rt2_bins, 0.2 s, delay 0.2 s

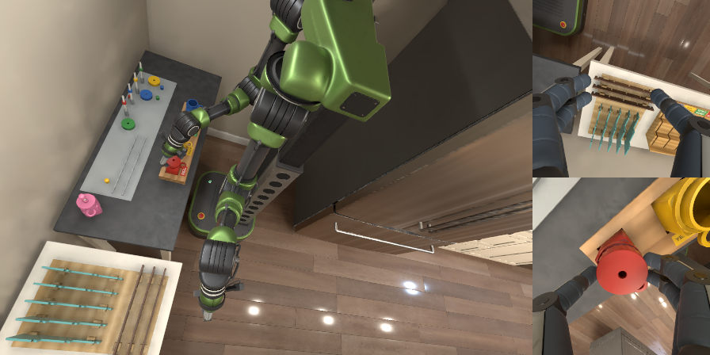R 353 126 960, -1 -6 -100, -53 -85 6, 52, tips 0 -35 145, 12 34 147, -12 35 146. L 116 631 1191, 0 0 -100, -22 97 0, 70, tips 0 44 146, 12 -43 147, -12 -43 147. Base. Camera 213 655 2012, -24 -46 -85, -94 -13 33

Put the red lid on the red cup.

0 128 128 128 128 128 133 140 128 125 128 128 131 128 128 131 128 128 128 128 128 128 128 113 128 128 128 128 128 128 128 128 128 128 128 128
